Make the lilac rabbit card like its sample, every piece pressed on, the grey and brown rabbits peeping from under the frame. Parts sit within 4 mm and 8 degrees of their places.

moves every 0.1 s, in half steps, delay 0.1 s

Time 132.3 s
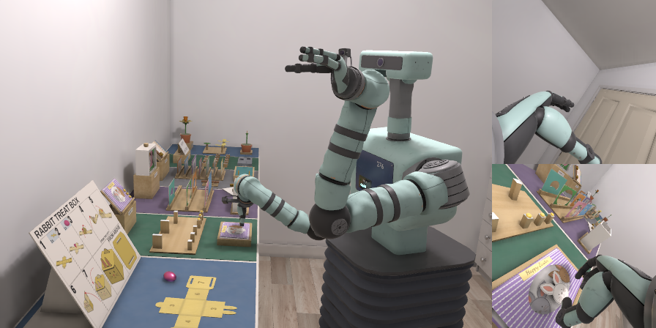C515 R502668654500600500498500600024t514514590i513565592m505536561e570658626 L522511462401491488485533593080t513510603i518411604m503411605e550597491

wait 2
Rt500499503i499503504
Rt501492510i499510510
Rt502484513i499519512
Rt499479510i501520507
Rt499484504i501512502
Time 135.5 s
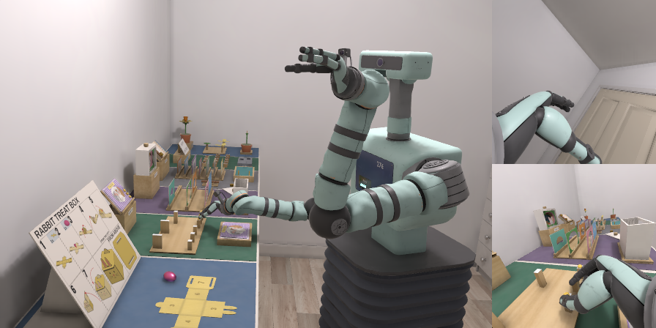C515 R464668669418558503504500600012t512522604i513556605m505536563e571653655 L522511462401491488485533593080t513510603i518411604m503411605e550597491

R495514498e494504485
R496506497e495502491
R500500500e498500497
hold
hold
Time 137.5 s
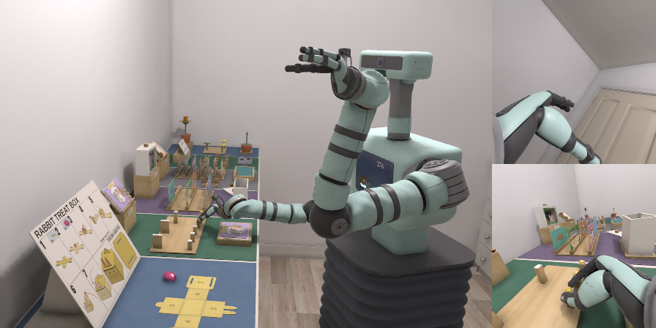C515 R463671669418558503504500600004t513527605i513550605m505536563e571654653 L522511462401491488485533593080t513510603i518411604m503411605e550597491

Rt500504499i500497499m500500499
Rt500506499i500497499m500500498
Rt500507499i500496499m500500497
Rt500505499i501496499
Rm500500497
hold
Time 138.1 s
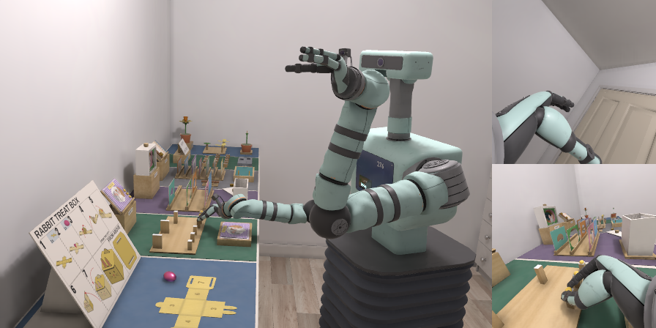C515 R463671669418558503504500600002t513528605i514548605m505536558e571654653 L522511462401491488485533593080t513510603i518411604m503411605e550597491

Ri500497499
R502494499
R502490499
R501484502
R503482501t500504499i501495498m500500499
Rt500504499i500497499
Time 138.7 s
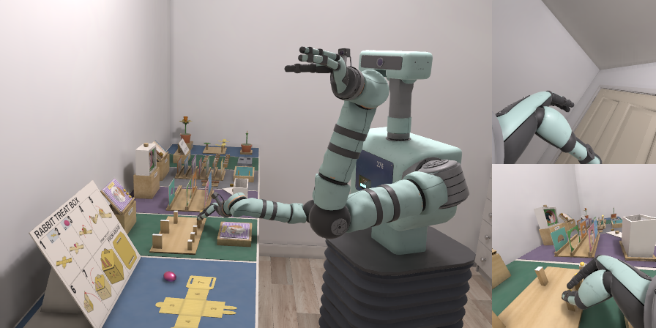C515 R463668669418558503504500600000t513531604i514546605m505536558e570654653 L522511462401491488485533593080t513510603i518411604m503411605e550597491

hold
hold
Rt500501501i500500501m500500505
Rt500501501i500499501
Rt500502501i500498501
Rt500494500i499506500
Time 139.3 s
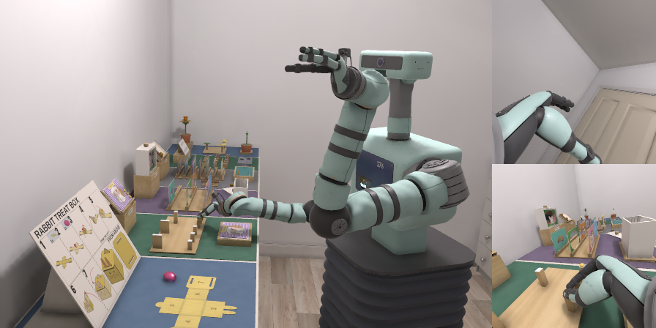C515 R463668669418558503504500600000t513533604i514545605m506536561e570654653 L522511462401491488485533593080t513510603i518411604m503411605e550597491

Rt500489500i499512500
hold
hold
hold
hold
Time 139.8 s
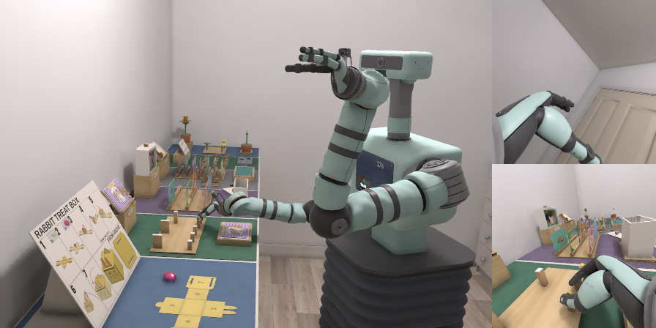C515 R463668669418558503504500600011t512523604i513556606m506537562e570654653 L522511462401491488485533593080t513510603i518411604m503411605e550597491

hold
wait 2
R502500499
R502502499
R502504499
R502504499
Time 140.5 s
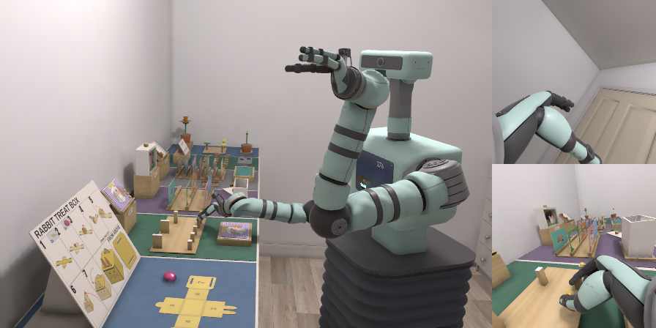C515 R463669669418558503504500600012t513522604i513556606m506537562e570654653 L522511462401491488485533593080t513510603i518411604m503411605e550597491

R503506501
R503506501
hold
hold
hold
R503494498
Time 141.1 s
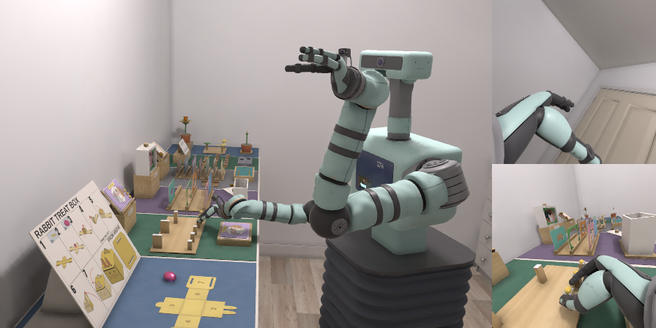C515 R463671669418558503504500600012t513522604i513556606m506537562e571654653 L522511462401491488485533593080t513510603i518411604m503411605e550597491

hold
R502496499
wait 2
Rt500504500i500496500
Rt500506500i500494500
Ri500494500
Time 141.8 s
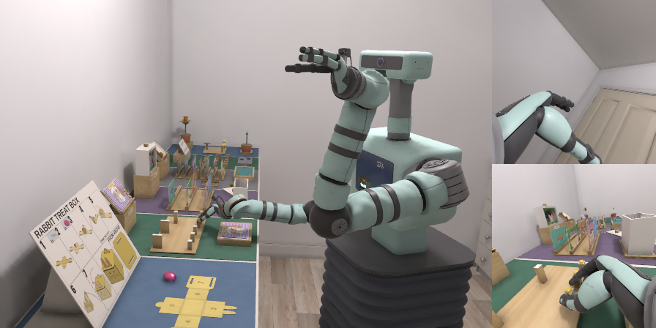C515 R463671669418558503504500600008t513525605i513554606m506537562e571654653 L522511462401491488485533593080t513510603i518411604m503411605e550597491

Rt500505500i501493500
Rt500499500i501494500
Rt500502499i500497499
Rt501505498i501495497m500500498
Ri501495498m500500497
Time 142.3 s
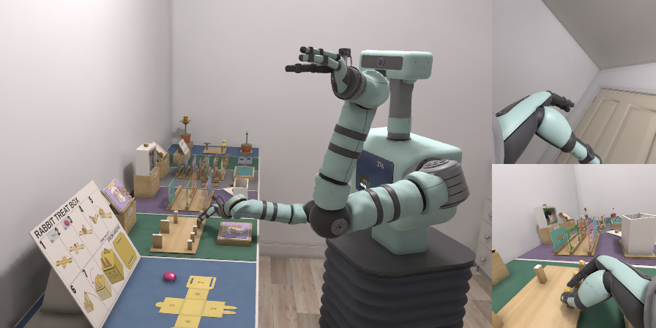C515 R463671669418558503504500600003t513527604i513549606m506537562e571654653 L522511462401491488485533593080t513510603i518411604m503411605e550597491

Rt500506499i501494499
Ri500496499m500500497
hold
Ri501495498
Rm500500499
Rt500506498i501493498m500500498
Rt500507498
R500496500m500500498
hold
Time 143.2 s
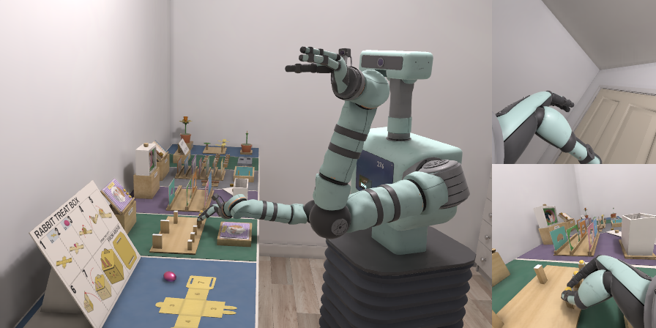C515 R463670669418558503504500600001t513529604i513548605m506537556e571654653 L522511462401491488485533593080t513510603i518411604m503411605e550597491

R500494500i501493498m500501498
hold
R500494500
R502492499t500505498i501494498
R502490499t500504499i500496499m500499501
Ri501496499m500499502
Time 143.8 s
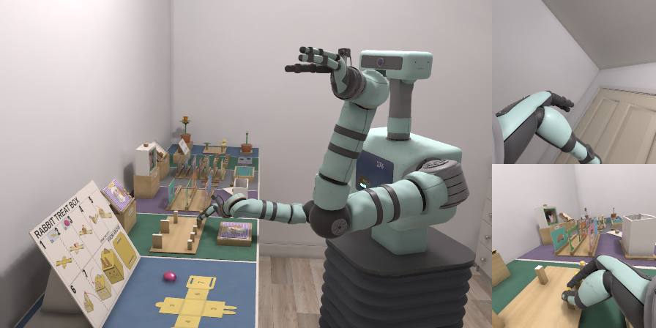C515 R462670669418558503504500600002t513529604i513548606m506538554e570654653 L522511462401491488485533593080t513510603i518411604m503411605e550597491

hold
Rm500500502
hold
R507496501
R525490500
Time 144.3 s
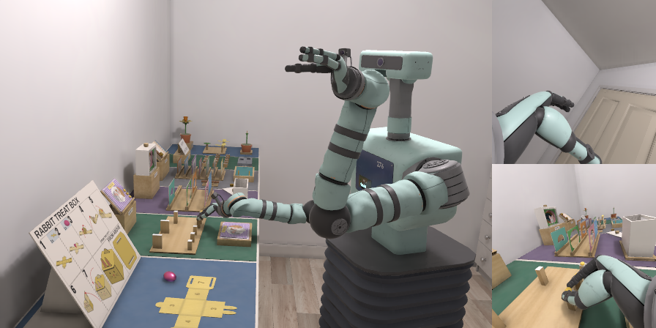C515 R462669669418558503504500600001t513529604i514548606m506537557e571654653 L522511462401491488485533593080t513510603i518411604m503411605e550597491

R547486499e539508508
R571488499e561510511
R587494499e579508506
R594496500e587504504
R596498499t501505499i500494498e590500504
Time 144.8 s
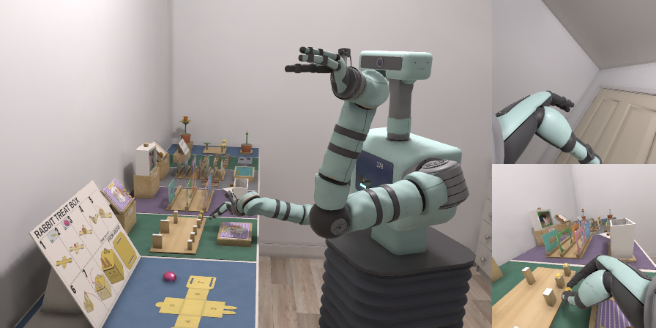C515 R480668668418558503504500600002t513529604i514548606m506537557e589656654 L522511462401490488485533593080t513510603i518411604m503411605e550597491

R594500500t502506499i501493498m500500499
R585502500t502507498
R559512499t501508498i501493498m500500498
R530522499
R512522500t500506498
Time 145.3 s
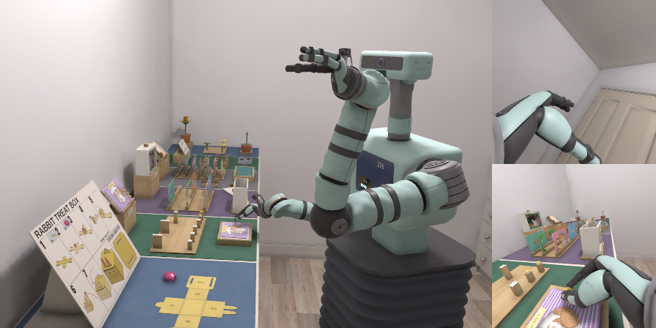C515 R500670668418557503504500600001t514529605i513548606m506537556e608654654 L523511462401490488485533593080t513510603i518411604m503411605e550597491

R504514500t500504499i501495499
Rm500500501
Ri501495498
Rm500500502
Rt500506498
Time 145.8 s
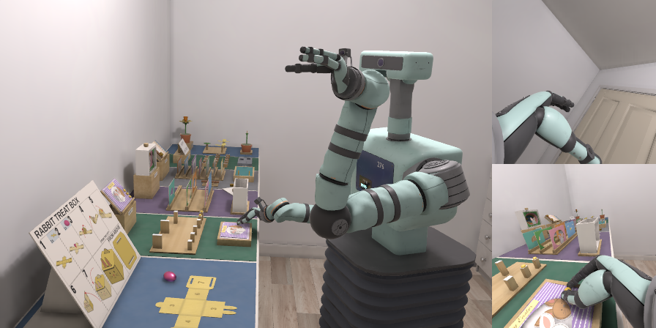C515 R501672668418557503504500600001t514529605i514548606m506537556e609654654 L523511462401491488485533593080t513510603i518411604m503411605e550597491

Rt499504499i500496499
R501498502t500501500i500498500m500500499
R499498503t500499500i500501500
Rt500499500i500502500
Rt500498500i500503500
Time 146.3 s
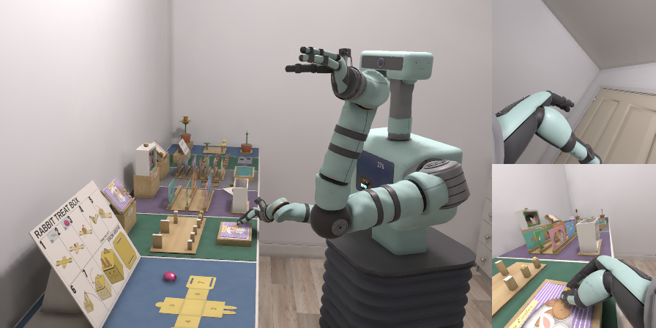C515 R501672668418557503504500600003t514527605i514548606m506537556e609654654 L523511462401491488485533593080t513510603i518411604m503411605e550597491

Rt500498500i500503500
Rt499494500i499507500m500500501
R503498501i499505500m500500502
Rt498496500
Rt499500500m500500502
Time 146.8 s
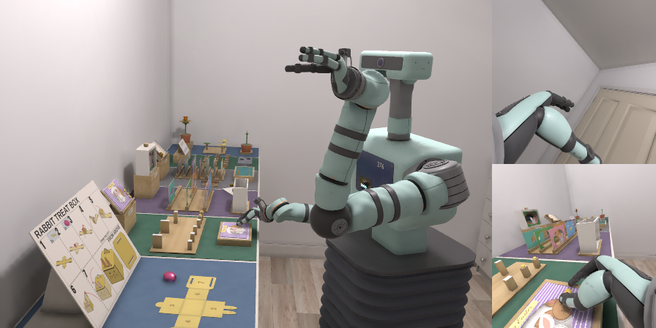C515 R501673669418558503504500600011t514522605i513555606m506537557e609654654 L522511462401491488485533593080t513510603i518411604m503411605e550597491

hold
Rt500502500m499500502
hold
R500496500t499505500i500495500m500500504
R498488501t499507500i500493500
R498480501i501493500m500500502
R500484500t500507499i501492499
Rt500506499i501493499
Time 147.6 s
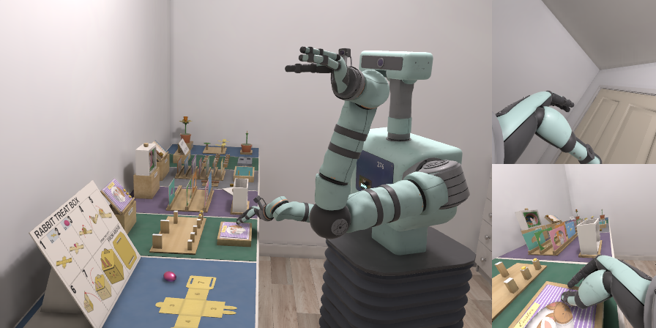C515 R500670669418558503504500600001t513529605i513549606m505537562e608655654 L522511462401491488485533593080t513510603i518411604m503411605e550597491

Rt500506499i501494499
Rt500504500
Rt500504500
Rt501506498i501493498
R502502499t501504498i501495498m500500497
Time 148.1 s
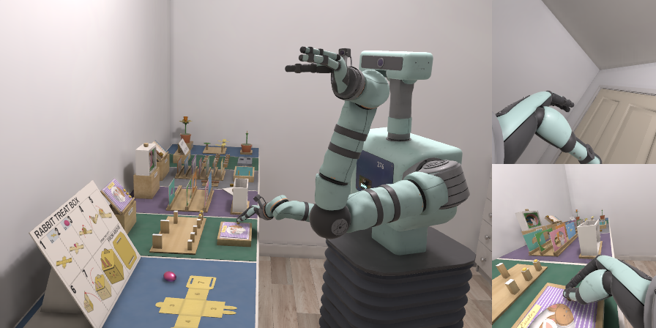C515 R500670669418558503504500600000t513534605i514544605m505537562e608655654 L522511462401491488485533593080t513510603i518411604m503411605e550597491

R502508499
R503508501t500504499
R503506501m500500498
R503506501i500495499m500500498
R501508502t500513495i502486495
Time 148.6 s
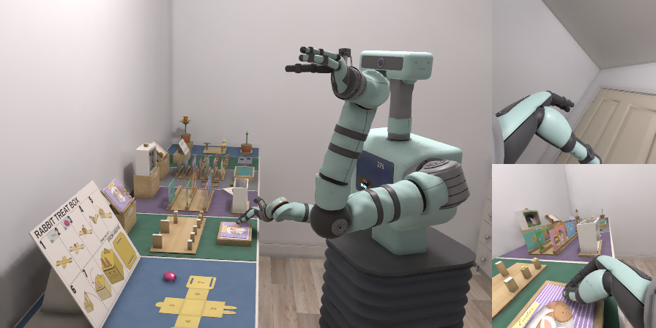C515 R501672669418557503504500600000t514534605i515543605m505537559e609655653 L523511462401490488485533593080t513510603i518411604m503411605e550597491

Rt501522489i504477488m500500498
R500506500t501527486i505474485m500500497
hold
Ri505474485m500500498
R501502502t501525487i505475485m500500498
